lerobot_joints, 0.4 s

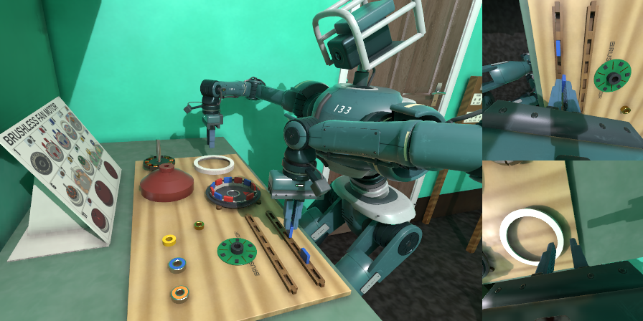R joints 98 74 -91 116 -85 95 -138, 387 -336 78, -1 1 -100, -1 -100 -1, 28. L joints 123 58 -118 134 -78 79 -34, 325 214 71, 0 0 -100, 97 -24 0, 6. Torso joints 267. Base. Camera 611 671 431, -31 -87 -38, -95 31 5
{"right_j1.pos": 97.8, "right_j2.pos": 74.3, "right_j3.pos": -90.5, "right_j4.pos": 115.9, "right_j5.pos": -84.6, "right_j6.pos": 95.3, "right_j7.pos": -137.7, "right_grip.pos": 26, "left_j1.pos": 123.0, "left_j2.pos": 58.4, "left_j3.pos": -118.2, "left_j4.pos": 133.5, "left_j5.pos": -77.5, "left_j6.pos": 79.2, "left_j7.pos": -34.3, "left_grip.pos": 5, "t1.pos": 267.5, "forward.pos": 0.0, "left.pos": 0.0, "turn_left.pos": 0.0}

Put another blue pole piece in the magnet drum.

{"right_j1.pos": 97.8, "right_j2.pos": 74.2, "right_j3.pos": -90.4, "right_j4.pos": 115.8, "right_j5.pos": -84.5, "right_j6.pos": 95.4, "right_j7.pos": -137.7, "right_grip.pos": 26, "left_j1.pos": 121.9, "left_j2.pos": 48.4, "left_j3.pos": -114.4, "left_j4.pos": 129.1, "left_j5.pos": -73.7, "left_j6.pos": 77.6, "left_j7.pos": -47.1, "left_grip.pos": 0, "t1.pos": 266.7, "forward.pos": -0.1, "left.pos": 0.0, "turn_left.pos": 0.0}
